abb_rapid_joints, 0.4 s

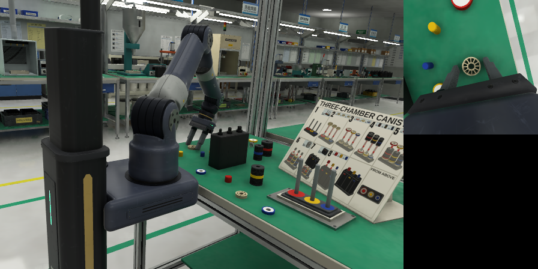R joints -30 56 71 14 75 25, 429 268 16, -44 2 -90, 3 100 0, 59. Torso joints 464. Base. Camera -428 -757 413, 64 73 -25, 76 -64 7
MoveAbsJ [-29.5,56.3,71.2,13.7,75.3,24.9], vmax, fine, tool0;
g_MoveTo 58.6;
Set_torso [464.1];
Set_base [0.0,0.0,0.0];

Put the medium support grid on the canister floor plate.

MoveAbsJ [-29.6,56.3,71.2,13.7,75.4,25.0], vmax, fine, tool0;
g_MoveTo 37.9;
Set_base [0.1,-0.1,0.0];
